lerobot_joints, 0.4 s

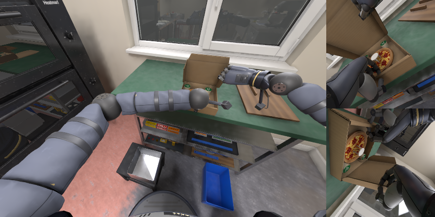R joints 63 75 -55 111 84 -24 -84, 624 -306 179, 97 -10 -22, 8 99 -10, 0, tips 18 37 106, 20 51 108, 6 45 63, -10 43 56, -22 42 50. L joints 81 -2 -85 89 34 -80 75, 542 -176 30, 19 -7 -98, -93 29 -20, 1, tips 18 -35 106, 19 -56 108, 6 -45 63, -10 -43 56, -22 -42 51. Torso joints 580. Base. Head 0 46. Camera 130 0 443, 70 0 -72, 0 -100 0
{"right_j1.pos": 62.7, "right_j2.pos": 75.2, "right_j3.pos": -55.3, "right_j4.pos": 110.9, "right_j5.pos": 83.7, "right_j6.pos": -23.8, "right_j7.pos": -84.1, "right_grip.pos": 0, "right_thumb_x.pos": 17.7, "right_thumb_y.pos": 37.0, "right_thumb_z.pos": 106.1, "right_index_x.pos": 19.5, "right_index_y.pos": 50.9, "right_index_z.pos": 107.7, "right_middle_x.pos": 6.4, "right_middle_y.pos": 45.1, "right_middle_z.pos": 63.0, "right_ring_x.pos": -9.8, "right_ring_y.pos": 42.7, "right_ring_z.pos": 56.1, "right_little_x.pos": -21.8, "right_little_y.pos": 41.8, "right_little_z.pos": 50.5, "left_j1.pos": 80.5, "left_j2.pos": -2.5, "left_j3.pos": -85.5, "left_j4.pos": 88.7, "left_j5.pos": 33.8, "left_j6.pos": -80.2, "left_j7.pos": 75.3, "left_grip.pos": 1, "left_thumb_x.pos": 17.8, "left_thumb_y.pos": -34.6, "left_thumb_z.pos": 105.9, "left_index_x.pos": 19.3, "left_index_y.pos": -55.7, "left_index_z.pos": 108.2, "left_middle_x.pos": 6.4, "left_middle_y.pos": -44.6, "left_middle_z.pos": 62.9, "left_ring_x.pos": -10.1, "left_ring_y.pos": -42.9, "left_ring_z.pos": 55.9, "left_little_x.pos": -21.8, "left_little_y.pos": -41.9, "left_little_z.pos": 51.1, "t1.pos": 580.1, "forward.pos": 0.0, "left.pos": 0.0, "turn_left.pos": 0.0, "pan.pos": 0.0, "tilt.pos": 45.8}

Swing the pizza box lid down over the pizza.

{"right_j1.pos": 64.1, "right_j2.pos": 69.5, "right_j3.pos": -55.5, "right_j4.pos": 108.6, "right_j5.pos": 82.7, "right_j6.pos": -25.9, "right_j7.pos": -85.1, "right_grip.pos": 1, "right_thumb_x.pos": 18.9, "right_thumb_y.pos": 47.1, "right_thumb_z.pos": 100.2, "right_index_x.pos": 21.3, "right_index_y.pos": 41.1, "right_index_z.pos": 101.3, "right_middle_x.pos": 6.4, "right_middle_y.pos": 44.4, "right_middle_z.pos": 62.7, "right_ring_x.pos": -9.9, "right_ring_y.pos": 42.9, "right_ring_z.pos": 56.1, "right_little_x.pos": -21.5, "right_little_y.pos": 41.8, "right_little_z.pos": 50.3, "left_j1.pos": 80.6, "left_j2.pos": 1.2, "left_j3.pos": -85.7, "left_j4.pos": 91.5, "left_j5.pos": 33.4, "left_j6.pos": -81.5, "left_j7.pos": 77.1, "left_grip.pos": 0, "left_thumb_x.pos": 19.9, "left_thumb_y.pos": -41.5, "left_thumb_z.pos": 103.0, "left_index_x.pos": 20.4, "left_index_y.pos": -47.7, "left_index_z.pos": 103.2, "left_middle_x.pos": 6.4, "left_middle_y.pos": -44.6, "left_middle_z.pos": 62.8, "left_ring_x.pos": -10.2, "left_ring_y.pos": -43.2, "left_ring_z.pos": 55.6, "left_little_x.pos": -21.1, "left_little_y.pos": -41.0, "left_little_z.pos": 51.8, "t1.pos": 580.7, "forward.pos": 0.0, "left.pos": 0.0, "turn_left.pos": -3.3, "pan.pos": 0.0, "tilt.pos": 45.8}
